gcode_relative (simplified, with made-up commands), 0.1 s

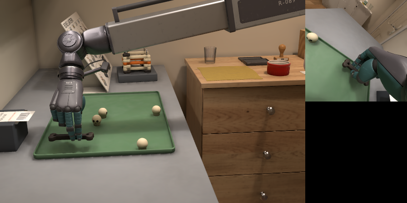R 651 465 46, 0 1 -100, -40 91 0, 9, tips 16 36 122, 23 61 122, 7 59 123, -8 28 64, -17 31 56. Base. Camera 110 1231 431, 38 -87 -31, -92 -39 -2

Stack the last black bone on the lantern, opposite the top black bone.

G91 G1 X3.6 Y-21.2 Z6.8 A0.2 B0.1 C-2.2 S0.0
